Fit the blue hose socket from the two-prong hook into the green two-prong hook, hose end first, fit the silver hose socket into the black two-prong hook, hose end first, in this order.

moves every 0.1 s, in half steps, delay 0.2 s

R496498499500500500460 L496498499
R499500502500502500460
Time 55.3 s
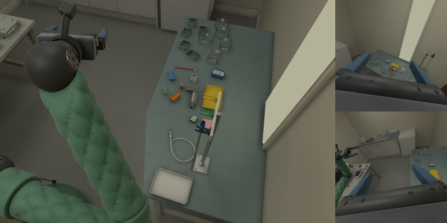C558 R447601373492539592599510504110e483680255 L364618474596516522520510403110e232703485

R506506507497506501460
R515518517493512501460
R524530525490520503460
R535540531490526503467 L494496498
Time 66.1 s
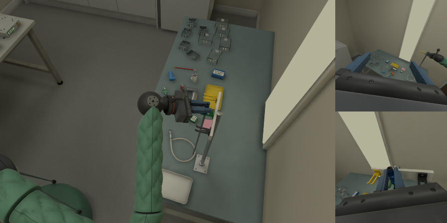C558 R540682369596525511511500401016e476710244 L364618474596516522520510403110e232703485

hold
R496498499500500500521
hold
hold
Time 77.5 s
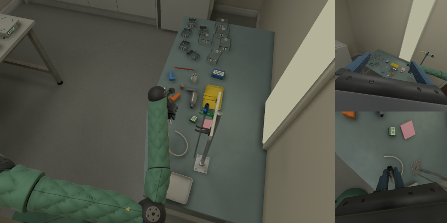C558 R508770410534594503588470463016e485729283 L364618474596516522520510403110e232702485

R502412479519522480500
R502410475520522478500
R500414472520522478500
R501414470519522480500
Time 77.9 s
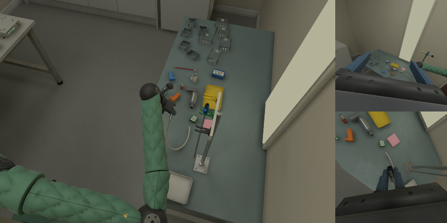C558 R509751407549587510575465444016e486718276 L364618474596516522520510403110e232702485

R502414468519522480500
R502414464519522480500
R500416461521522480500
R501416460522522479500
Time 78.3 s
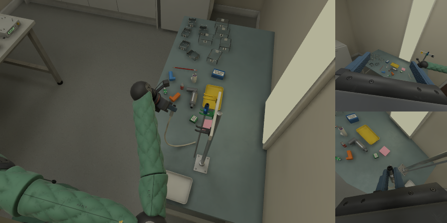C558 R510731399565574513556464425016e486700266 L364618474596516522520510403110e232702485

R501418455520522478500
R501418451519522480500
R501420449519522480500
R503422445519522480500
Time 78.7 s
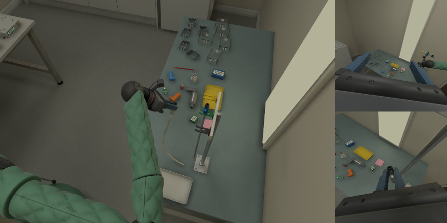C558 R510716392577563512539469413016e485685260 L364618474596516522520510403110e231702485

R504426443519522480500
R502428441519520480500
R506430438520522478500
R507434434520522478500
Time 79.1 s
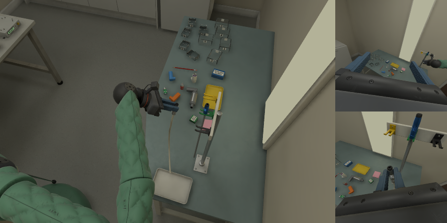C558 R512700380587549507520478404016e478663251 L364618474596516522520510403110e232703485

R511440431519522480500
R514446432518520481500
R520452435516518483500
R522462444512514487500
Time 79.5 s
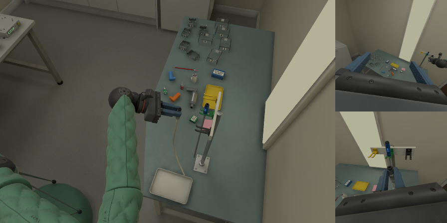C558 R514687366594534499502492400016e470649242 L364618474596516522520510403110e232703485

R524472458507510492500
R519480469504506495500
R513488479
R506492490
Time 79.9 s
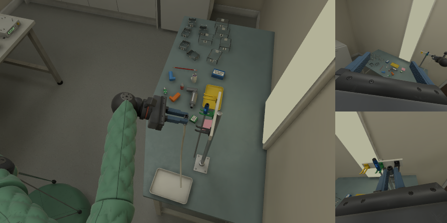C558 R520680355596527492492500400016e463642235 L364618473596516522520510403110e232703485

hold
R496496499
hold
hold
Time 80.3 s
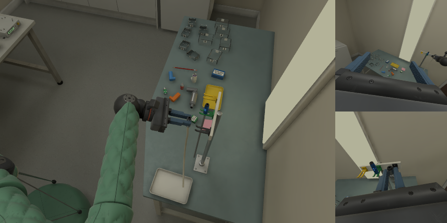C558 R522679353596526492492500400016e461640233 L364618474596516522520510403110e232703485

hold
hold
hold
hold
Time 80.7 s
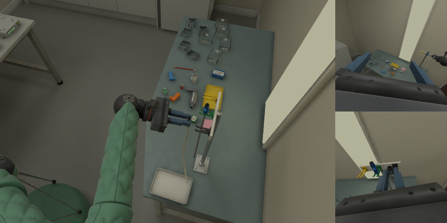C558 R522679353596526492492500400016e461640233 L364618474596516522520510403110e232703485

R501496498501500498500
R505496498
R514496497
R521496496
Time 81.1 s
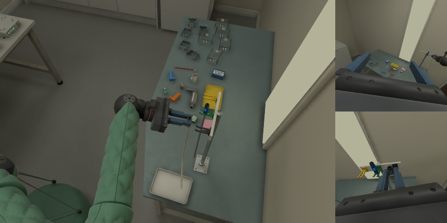C558 R522679353596526492492500400016e461640233 L364618474596516522520510403110e232703485

R524496494
R523496492
R523496490
R522498489
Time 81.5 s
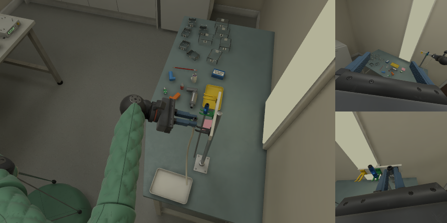C558 R528679352596526492492501400016e461641233 L364618474596516522520510403110e232703485

R518502492
R513504494
R506506496
R501506498
